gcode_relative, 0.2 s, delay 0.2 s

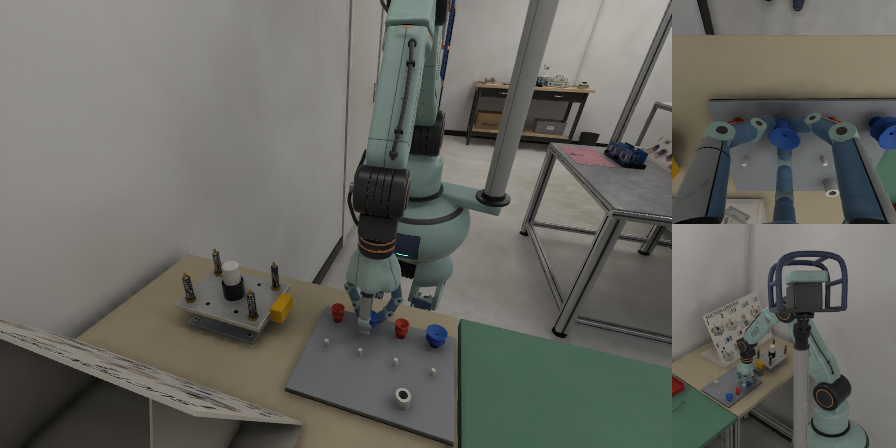R 433 108 34, 1 0 -100, 26 96 0, 22, tips 0 -20 145, 16 9 144, -16 10 145. Base. Camera 839 289 469, -74 -47 -48, -55 84 2

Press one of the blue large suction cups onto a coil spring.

G91 G1 X4.4 Y-5.0 Z18.8 A0.0 B0.0 C0.0 S7.1
M100 (middle) 0.3 -1.3 -0.6
